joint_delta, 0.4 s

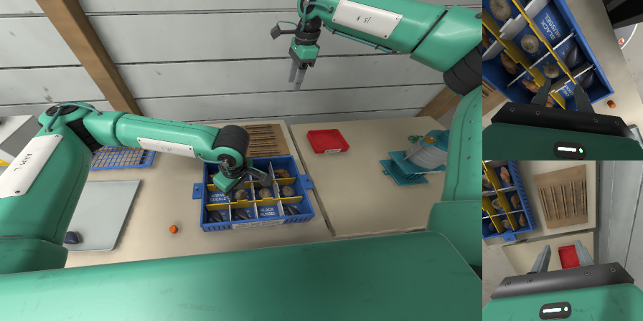R joints 110 37 -100 79 -75 95 -49, 678 -247 303, 1 0 -100, 100 1 1, 50. L joints 85 17 -91 125 -96 90 -29, 370 -10 120, 1 -1 -100, -69 72 -1, 48. Torso joints 599. Base. Camera 128 -7 584, 61 -6 -79, -9 -100 0

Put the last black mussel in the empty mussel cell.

R503499501498502504500500 L506707489635497493471500 T495 B500500500
